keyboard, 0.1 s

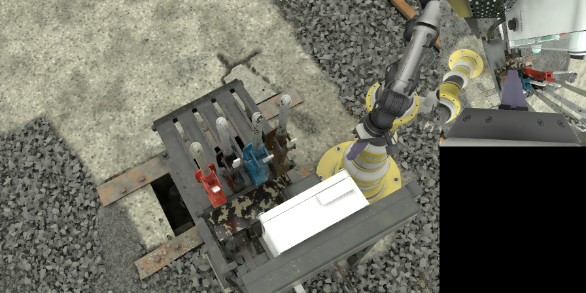R 220 1292 503, -32 93 -19, -91 -36 -22, 0. Camera 2374, -11 91 39, 99 12 0

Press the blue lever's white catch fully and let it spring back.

> a20 f12 w5 k1 q1 j2
